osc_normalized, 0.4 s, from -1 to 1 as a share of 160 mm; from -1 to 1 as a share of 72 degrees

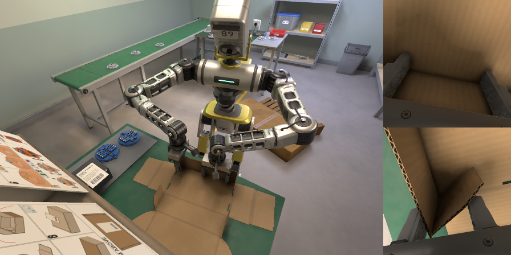R 431 -116 44, 1 0 -100, 100 -3 1, 45. L 431 47 15, 1 0 -100, -3 -100 0, 95. Base. Camera 906 131 730, -70 -27 -66, -34 94 -3

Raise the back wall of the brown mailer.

[-0.007, -0.233, 0.002, 0.000, 0.000, 0.000, 0.19, 0.000, 0.000, 0.000, 0.000, 0.000, 0.000, -0.72, 0.000, 0.000, 0.000]
